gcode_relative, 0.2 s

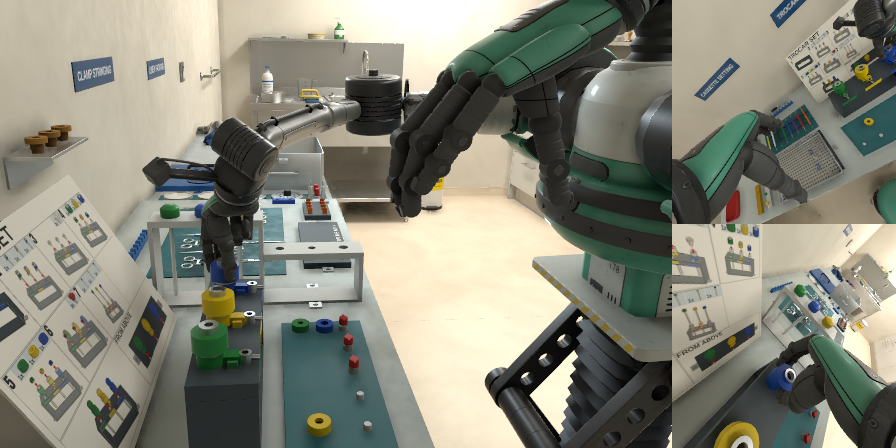R 556 -113 156, 1 0 -100, 28 -96 0, 32, tips 6 24 123, 25 68 125, 7 73 126, -10 43 56, -22 41 51. L 326 276 378, 0 0 -100, -100 0 0, 96, tips 15 12 123, 21 -106 124, 4 -106 125, -13 -107 122, -28 -104 102. Base. Camera 476 653 483, -11 -94 -32, -99 11 2

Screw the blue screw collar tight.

T1 G91 G1 X0.0 Y-0.1 Z0.0 A0.0 B0.1 C-1.7 S16.5
T1 M100 (thumb) 2.6 -2.6 0.8
T1 M100 (index) 0.2 1.4 0.5
T1 M100 (middle) 0.0 1.1 0.5
